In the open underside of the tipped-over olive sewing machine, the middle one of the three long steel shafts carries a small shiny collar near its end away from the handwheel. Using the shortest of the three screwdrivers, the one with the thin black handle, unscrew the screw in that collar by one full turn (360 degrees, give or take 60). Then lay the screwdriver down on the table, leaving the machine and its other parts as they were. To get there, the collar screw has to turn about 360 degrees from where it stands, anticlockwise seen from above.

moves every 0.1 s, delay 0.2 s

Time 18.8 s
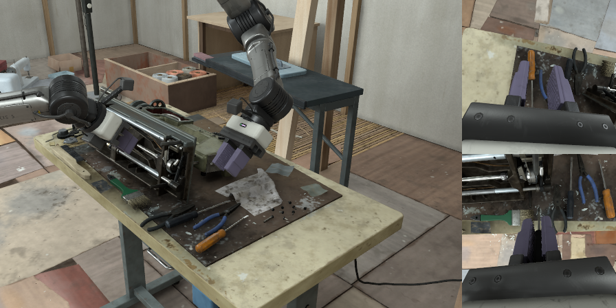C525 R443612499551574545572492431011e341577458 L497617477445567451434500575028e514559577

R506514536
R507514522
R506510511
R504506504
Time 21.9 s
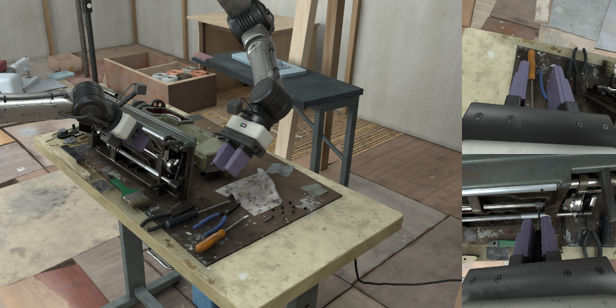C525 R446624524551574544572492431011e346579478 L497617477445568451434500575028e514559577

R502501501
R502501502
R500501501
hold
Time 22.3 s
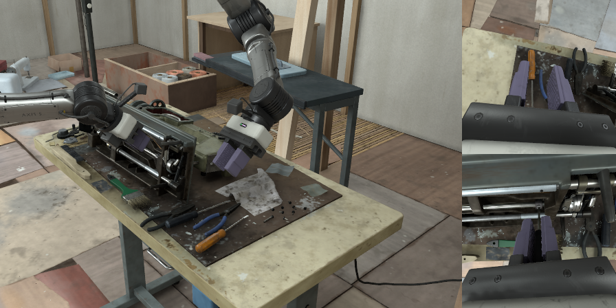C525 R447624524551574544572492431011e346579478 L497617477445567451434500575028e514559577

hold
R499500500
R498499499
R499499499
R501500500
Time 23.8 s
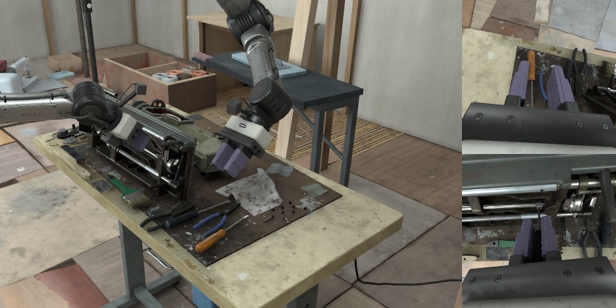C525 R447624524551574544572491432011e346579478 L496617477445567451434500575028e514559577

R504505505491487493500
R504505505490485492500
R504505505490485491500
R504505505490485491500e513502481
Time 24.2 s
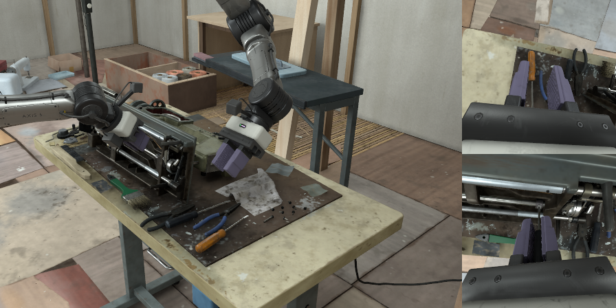C525 R446624524551574544580478444011e348580474 L496617477445567451434500575028e514559577

R504504505490485491500e514502481
R504504505490484492500
R504504505490484492500
R504505505490485491500
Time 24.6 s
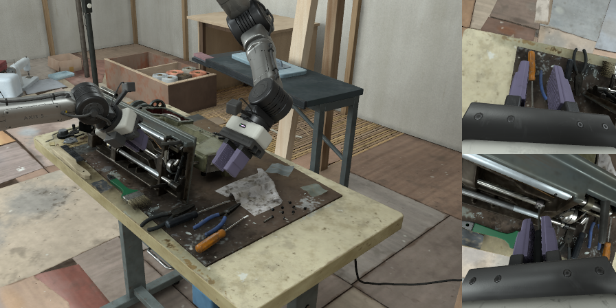C525 R446624524551574544586461466011e351580467 L496617477445567451434500575028e514559577

R504505504491486492500
R505505505493488493500
R505504505494491495500
R505504505497495497500
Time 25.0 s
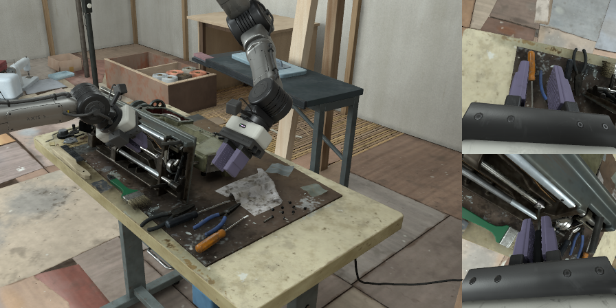C525 R446624524550574545585448490011e355580460 L496617477445567451434500575028e514559577

R504504505499498499500
hold
hold
R504504505497495497500
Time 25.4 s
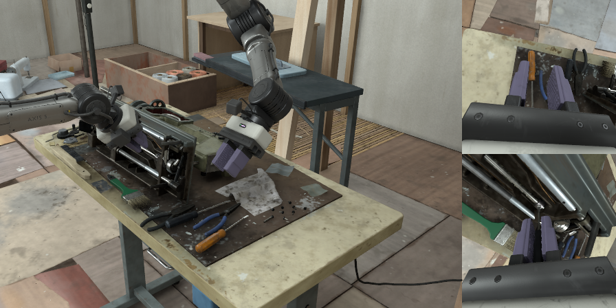C525 R446624524550574545583445497011e357580458 L496617477445567451434500575028e514559577

R504504504493489494500
R505504504489483490500e518499484
R505504504485478487500e523498479
R504504504481472483500e527497475
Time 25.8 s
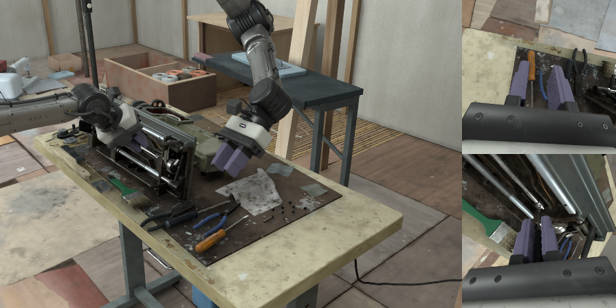C525 R446624524550574545580440509011e358580456 L496617477445567451434500575028e514559577

R504504503479468481500e531495474
R504503503477466480500e535493474
R504503503477465480500e537491476
R504503503477465479500e538490478
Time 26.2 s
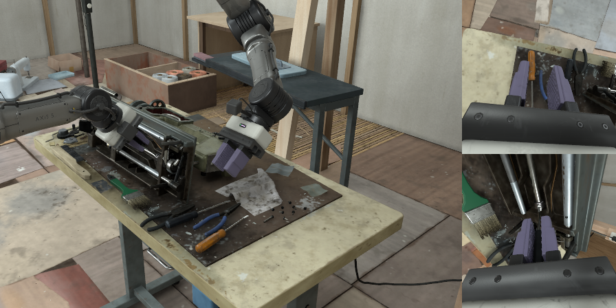C525 R446624524550574545551433554011e367579445 L496617477445567451434500575028e514559577

R503503502477465479500e539488480
R503503502477466479500
R503502502476466480500e542485486
R503502502476466480500 L501500501
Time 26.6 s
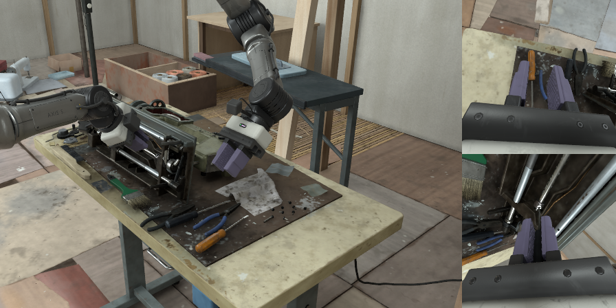C525 R446624524549574545496450586011e382574435 L497617477445567451434500575028e514559577

R503503502476465480500
R503503502477465479500
R503503501477465479500e531486498
R503503501476465479500e517493501
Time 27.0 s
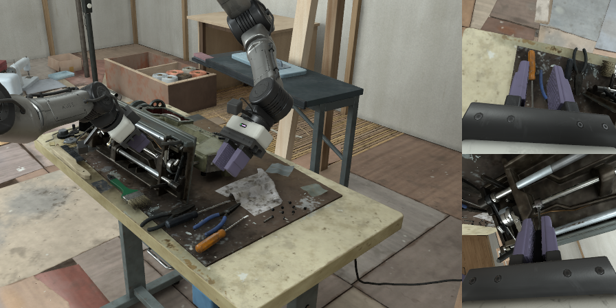C525 R446624524549575544444488582011e398568429 L497617477445567451434500575028e514559577

R502503502476466480500e506499503
R502503502476466480500e501502503
R502503502477466480500e499502503
R502503502477466480500e499502503
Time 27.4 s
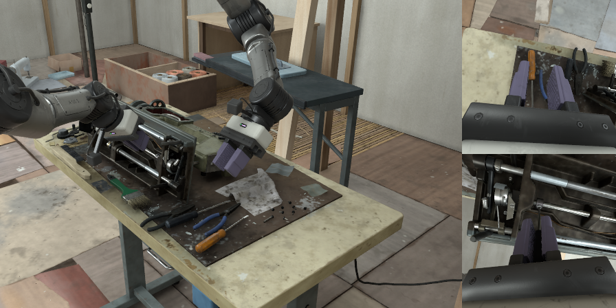C525 R447624524550575544415532542011e406564428 L497617477445567451434500575028e514559577

R502503502476466479500e499502503
R502503502476465479500e499502502
R502503501476465480500e501500502
R503503501476466480500e505498502
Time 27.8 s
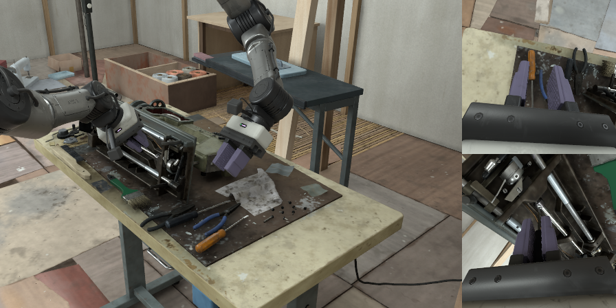C525 R447624524550575544423561485011e405564428 L497617477445567451434500575028e514559577

R502503501476466479500e505499502
R502503501477466479500e501501502
R502503502477466480500e499502502
R502503502476465480500e499502503
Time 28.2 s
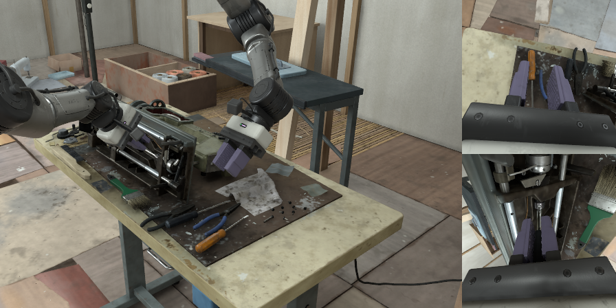C525 R447624524551574544463565433011e406564428 L497617477445567451434500575028e514559577

R502503502476465480500e499502502
R502503502476466480500e503500502
R502503502477466480500e506499502
R502503502479469482500e503499502
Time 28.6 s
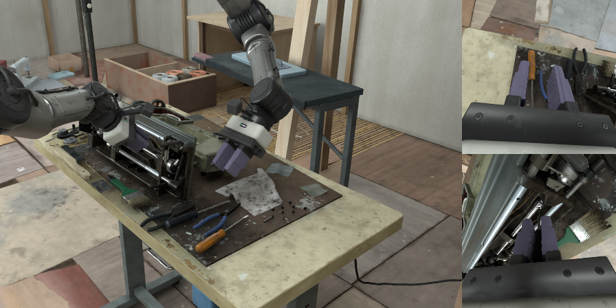C525 R447624524551574544519540410011e405564428 L497617477445567451434500575028e514559577

R503503502482474484500e499501502
R502503502486480488500e497503502
R503503502490486492500e498503502
R503502502495492496500
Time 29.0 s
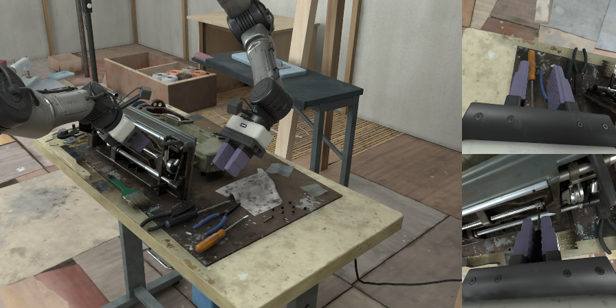C525 R446624524551574544560506420011e406564428 L497617477445567451434500575028e514559577

R503503502498497498500
hold
hold
R500499500
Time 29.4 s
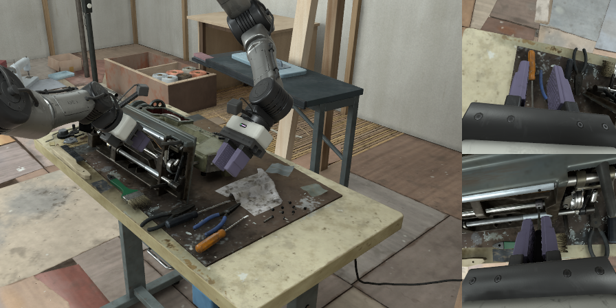C525 R447624524551574545568497427011e406564428 L497617477445567451434500575028e514559577

R497494496
R489483486498497498500
R484475473496494497500e489485470
R488476459496494498500e480480461
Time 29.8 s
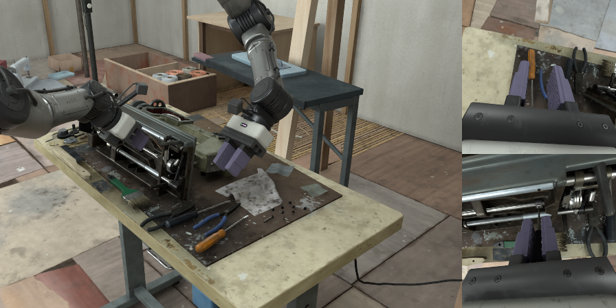C525 R446622523551574544568497427011e405564427 L497617478445568451434500575028e514559577

R495483451498497499500
R507489449
R518494451501501500500
R530498456501502501500
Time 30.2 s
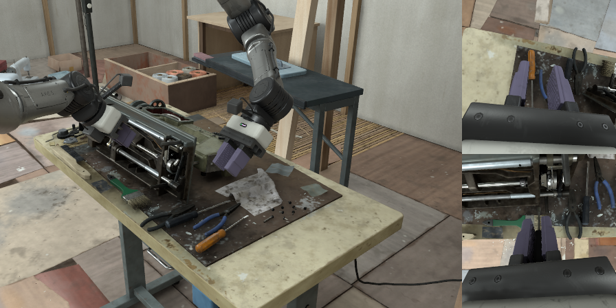C525 R442613506550574544572492432011e399555412 L497617477445567451434500575028e514559577

R537502460502502501500
R544504465502502501500
R546505468502503502500
R547505472501503502500
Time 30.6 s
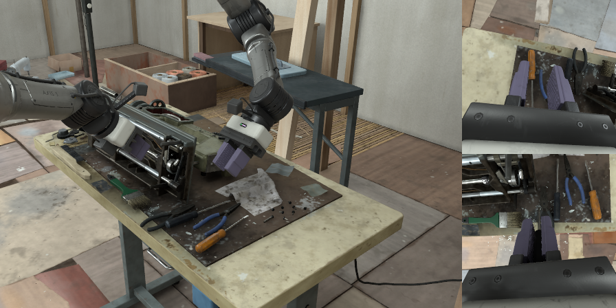C525 R455613488550574545571494430011e401542401 L497617478445567451434500575028e514559577

R548504473501503501500
R549503475502503501500
R549501478502503501500
R545495491501502501500
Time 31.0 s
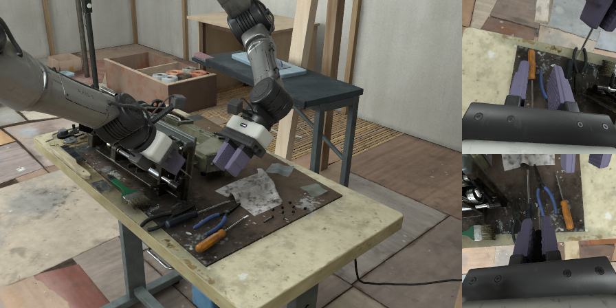C525 R475615476551574544568497427011e413533401 L497617477445568451434500575028e514559577

R538490504
R525490510
R513494507
R504497503
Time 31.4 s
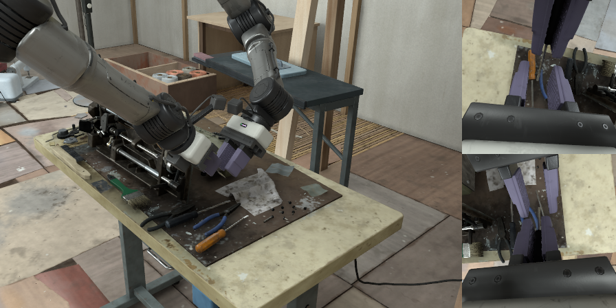C525 R493612473551574545566500425011e427525406 L497617478445568451434500575028e514559577

hold
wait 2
L500500500500500500472
hold
hold
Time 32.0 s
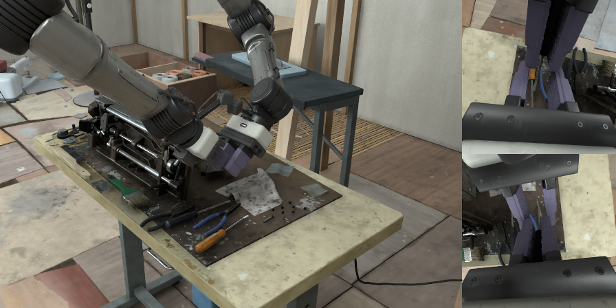C525 R494611475551574544566499425011e430523408 L497617477445567451434500575028e514559577

hold
hold
hold
hold
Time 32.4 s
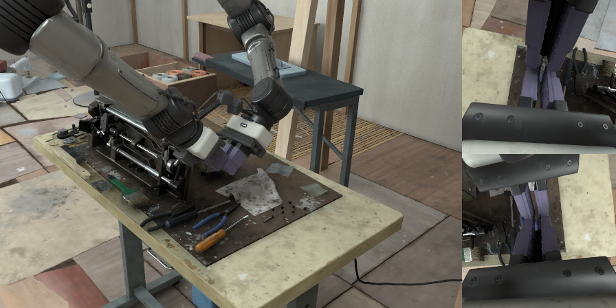C525 R494611475551574545566500425011e430523408 L497617477445568451434500575005e514559577

hold
hold
hold
R500500499500501500529
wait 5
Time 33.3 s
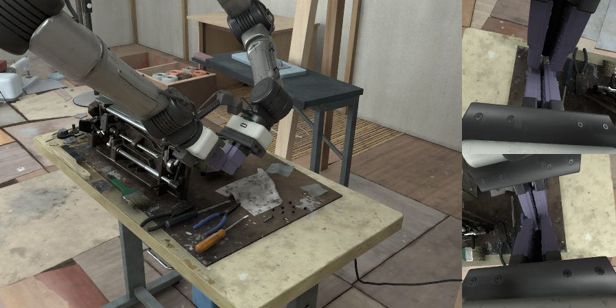C525 R494611475550574545566500425012e430523408 L497617477445568451434500575003e514559577

R500500501
hold
hold
hold
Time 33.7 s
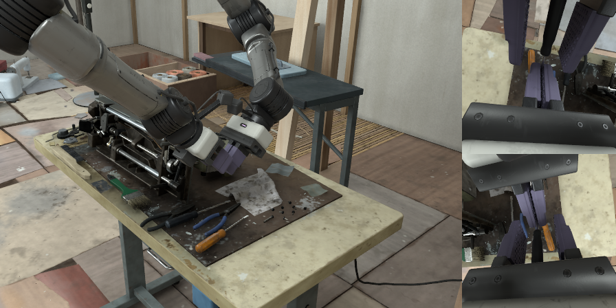C525 R494611475551574544566500425040e430523408 L497617478445568451434500575003e514559577

R498498499e496501497 L500502500
R495493496 L500506500
R491487492 L500515498501500499500
R489482488 L501526496503500497500
R486480487 L505531493506500494500
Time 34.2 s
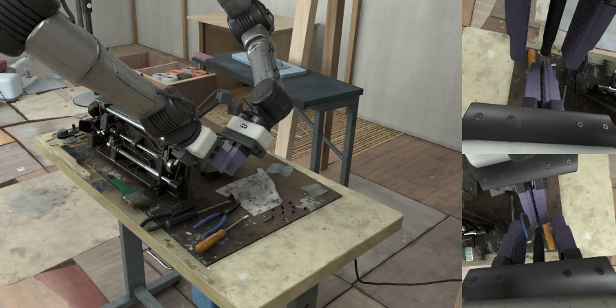C525 R493610474551574545566500425040e429523407 L497618478445568451434500575003e514560577

R485479487 L509527490509499490500
R485479487 L513521487511499487500
R486479487 L514517487512499486500
R487481489 L513516488513499486500
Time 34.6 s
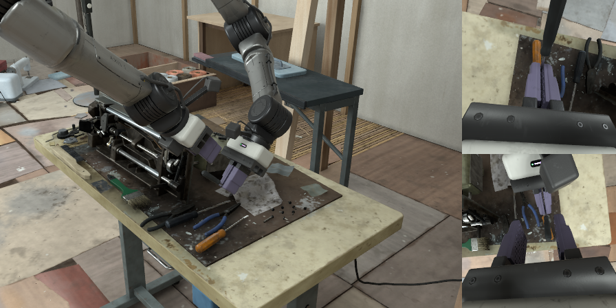C525 R488602469551574544566500425040e424516400 L499629475451575457433499575003e512563570

R490484491 L513515488513499486500
R493490494 L513513487512499487500
L514513488512499487500
L514514489513498486500
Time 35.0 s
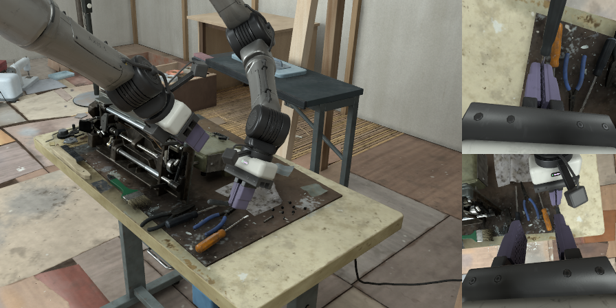C525 R482594464551574544566500425040e419509394 L504637470468590471432499574003e513565559

L513516488512499486500
R500500500 L513520487512499487500
L513527488512499487500
L509532492509499490500
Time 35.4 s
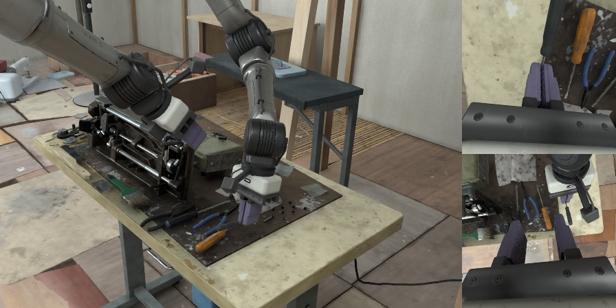C525 R482593464551574544566500425040e418507393 L510643465486598488431499572003e512566546

L504532497
L501527500
L500518501
L500509500
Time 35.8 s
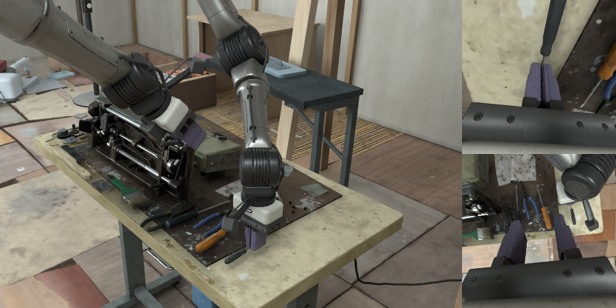C525 R482593463551574544566500425040e418507393 L514655461500600500430499571003e507568531

hold
hold
L500500500
hold
